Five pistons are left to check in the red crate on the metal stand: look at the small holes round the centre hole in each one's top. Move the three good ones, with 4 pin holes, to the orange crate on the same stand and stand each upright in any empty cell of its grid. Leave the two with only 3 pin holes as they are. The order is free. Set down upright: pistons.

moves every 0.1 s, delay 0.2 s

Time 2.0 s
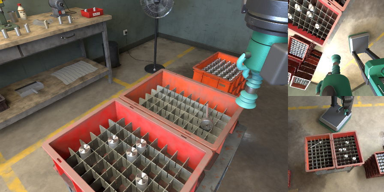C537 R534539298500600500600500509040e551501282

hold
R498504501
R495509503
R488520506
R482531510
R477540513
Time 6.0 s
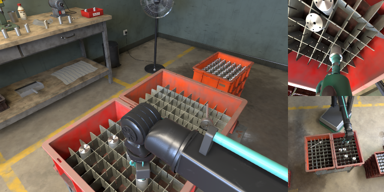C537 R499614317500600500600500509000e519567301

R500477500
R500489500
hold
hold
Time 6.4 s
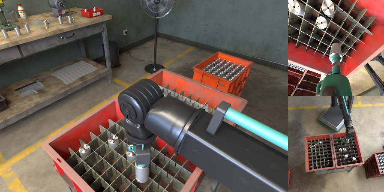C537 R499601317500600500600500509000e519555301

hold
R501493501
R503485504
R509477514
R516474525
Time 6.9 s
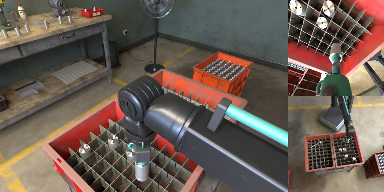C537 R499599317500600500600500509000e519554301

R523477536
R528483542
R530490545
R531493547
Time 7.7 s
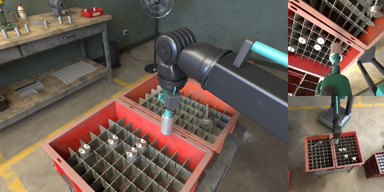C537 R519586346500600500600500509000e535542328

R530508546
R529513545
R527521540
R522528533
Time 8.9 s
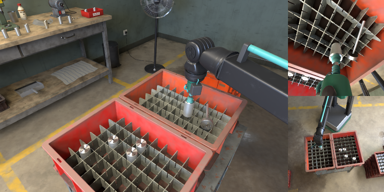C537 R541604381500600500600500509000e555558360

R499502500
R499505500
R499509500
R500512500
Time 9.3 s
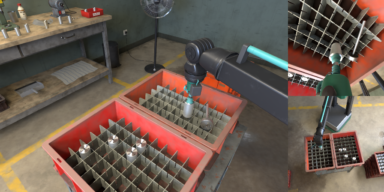C537 R541605381500600500600500509000e555558360

R500516500
R500519500
R500520500
R500520500
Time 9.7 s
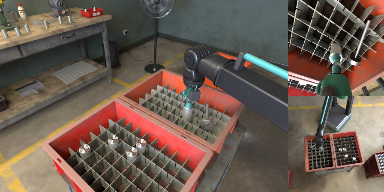C537 R541611381500600500600500509000e555563360

R500515500
R500510500
R500507500
R500505500500500500530
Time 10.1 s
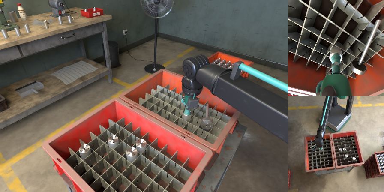C537 R541618381500600500600500509000e554570360

hold
hold
hold
hold
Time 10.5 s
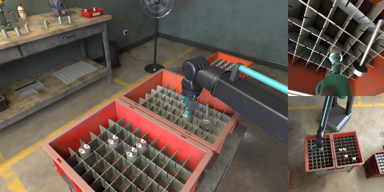C537 R541619381500600500600500509000e554572360

hold
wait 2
R501499500
R501496500
R500490500
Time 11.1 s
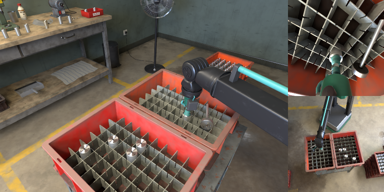C537 R541620381500600500600500509040e554572360

R499484499
R494477494
R486472488
R475473479
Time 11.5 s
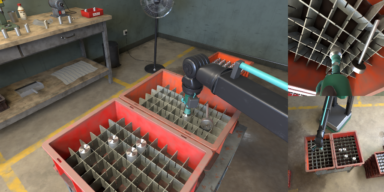C537 R541616381500600500600500509040e554569360

R466481470
R460488465
R459493464
R459496464
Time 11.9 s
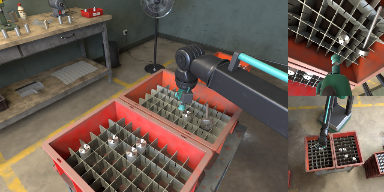C537 R531606372500600500600500510040e546560352

R458499464
R457501463
R459502464
R460504465
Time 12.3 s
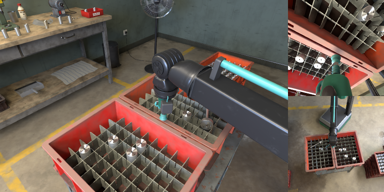C537 R513604357500600500600500509040e530558338

R463506468
R471509475
R482510484
R491508492
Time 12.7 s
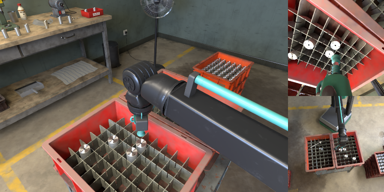C537 R496606342500600500600500509040e514559325

R497505498
R500503500
hold
hold
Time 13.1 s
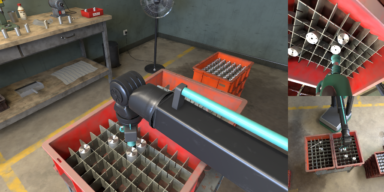C537 R491609338500600500600500509040e510562321

hold
R500505500500500500460
R500511500
R499518500
R500521500
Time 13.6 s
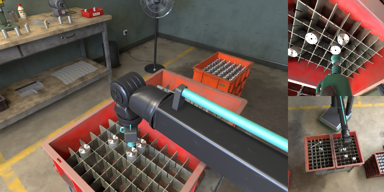C537 R491610338500600500600500509040e510563321

R500519500
R500514501
R500509500
R500505500
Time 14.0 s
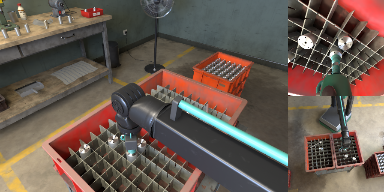C537 R491618338500600500600500509000e510570321

R500505501
hold
R500502501
R500496501
R500485501
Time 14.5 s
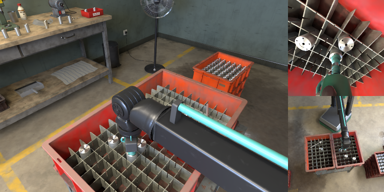C537 R491619338500600500600500509000e510572321

R501473500
R501463499
R500461500
R500467500
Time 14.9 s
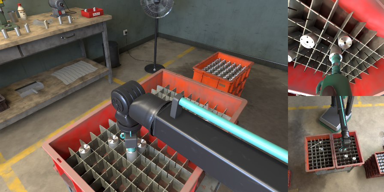C537 R491614338500600500600500509000e510567321

R500478500
R500489500
hold
hold
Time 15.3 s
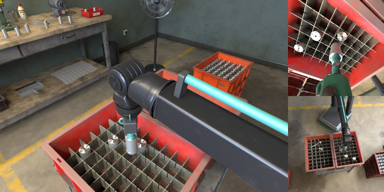C537 R491601338500600500600500509000e510555321

hold
R501493501
R502485504
R509476514
R516472525
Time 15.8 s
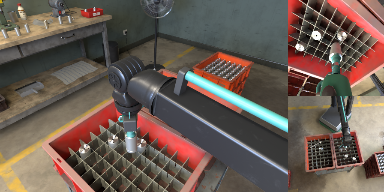C537 R491599338500600500600500509000e510553321

R524476538
R527483544
R530490548
R530495549
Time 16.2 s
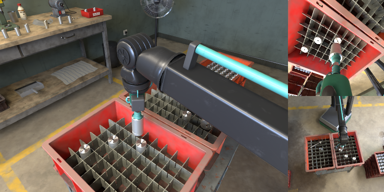C537 R497589348500600500600500509000e515544330

R530499549
R530502549
R530507547
R529513545
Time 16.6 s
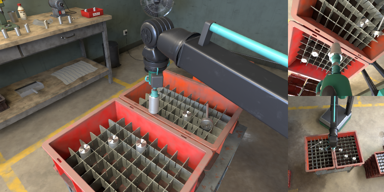C537 R510586368500600500600500509000e526542349

R526522542
R521529535
R513530521
R507526510
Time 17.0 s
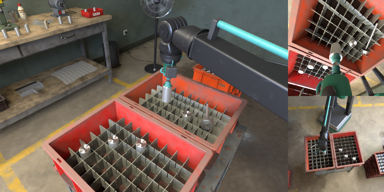C537 R522592388500600500600500509000e537547367

R502516503
R500509500
R500504500
hold
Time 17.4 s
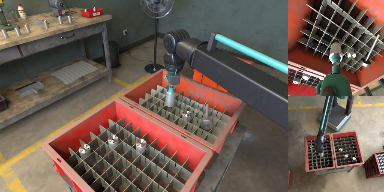C537 R526603394500600500600500510000e540557373

R500500500
hold
hold
hold
R500501499
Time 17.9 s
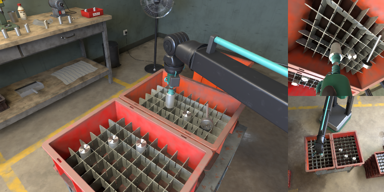C537 R526604394500600500600500509000e540558373

R500504498
R499509499
R499512500
R500516500
R501518500
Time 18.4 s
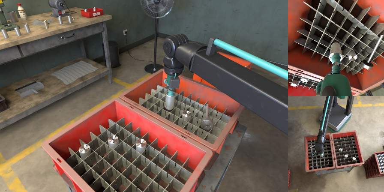C537 R526606393500600500600500509000e540560373

R501519500
R500518500
R500515500
R500511500
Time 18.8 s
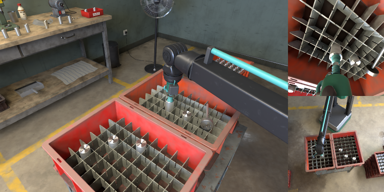C537 R526614394500600500600500509000e540567373

R500507500
R500505500500500500530
hold
hold
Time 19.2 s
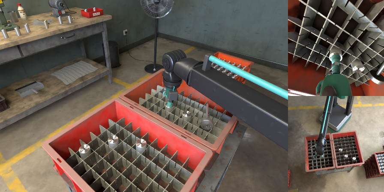C537 R526619394500600500600500509000e540571373

hold
hold
hold
R500501500
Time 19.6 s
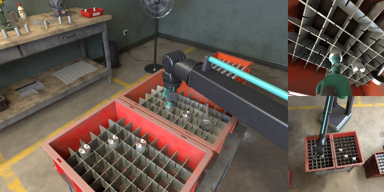C537 R526620394500600500600500509040e540572373

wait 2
R500498500
R500495500
R500490500
R499484499
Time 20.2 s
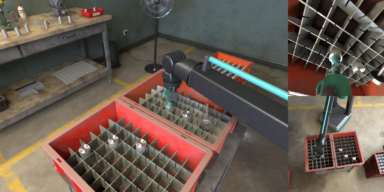C537 R526619394500600500600500509040e540572373

R494476494
R486472488
R474474478
R465481469
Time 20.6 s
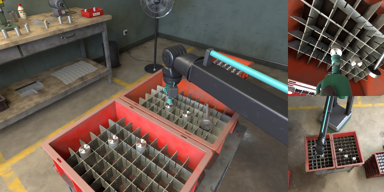C537 R525613393500600500600500509040e539566372

R460488465
R458492464
R458496464
R458499463
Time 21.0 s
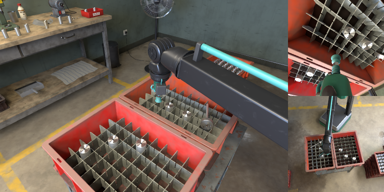C537 R511604381500600500600500509040e527558361

R459501463
R459502464
R460504465
R462506467
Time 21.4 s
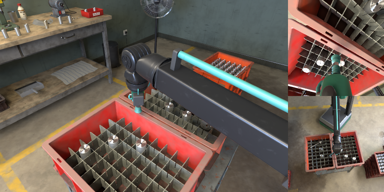C537 R493604365500600501600500509040e510557347

R470508475
R481510484
R492509493
R497506497
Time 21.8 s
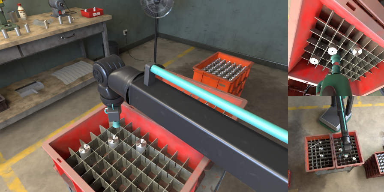C537 R478606352500600501600500510040e496560335

hold
hold
hold
R500505500500500500460
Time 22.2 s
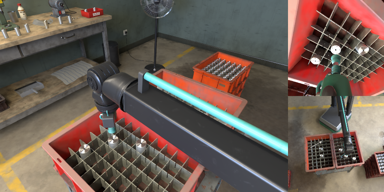C537 R475609350500600500600500509040e494562333

R499511500
R499518500
R500522500
R500519500
R500513500
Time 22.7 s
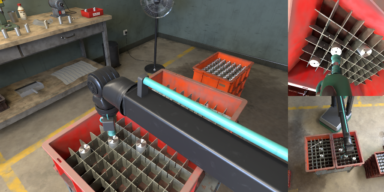C537 R475613350500600500600500509040e494566333

R500509500
R500505500
R500504500
R500503500
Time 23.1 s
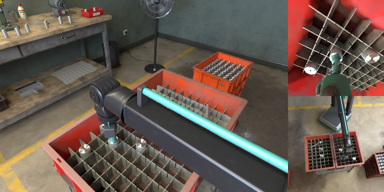C537 R475619350500600501600500509000e494572333

R500500500
R500495500
R500484500
R500472500
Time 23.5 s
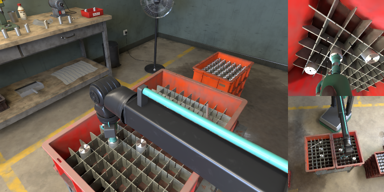C537 R475619350500600500600500509000e494572333

R501463500
R500460500
R500468500
R500478500
